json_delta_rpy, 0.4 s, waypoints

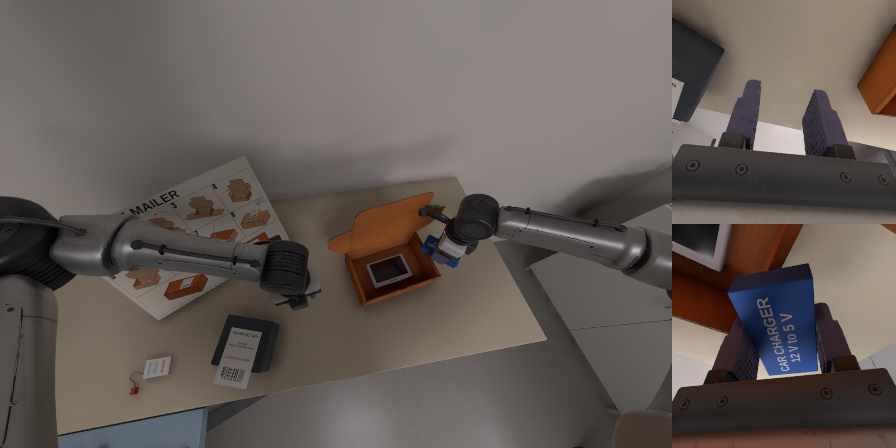R 422 -337 108, 0 0 -100, 74 -68 0, 49. L 358 53 148, 0 0 -100, 15 -99 0, 40. Base. Head -9 60. Camera 226 -10 679, 49 -8 -87, -16 -99 0

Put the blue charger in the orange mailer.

{"right": {"position": {"x": -7.1, "y": 65.7, "z": -0.4}, "rotation": {"roll": 0.1, "pitch": 0.0, "yaw": 25.4}, "grip": 0.50}, "left": {"position": {"x": 0.0, "y": 0.0, "z": 0.1}}, "base": {"forward": -0.1, "left": 0.0, "turn_left": 0.0}}
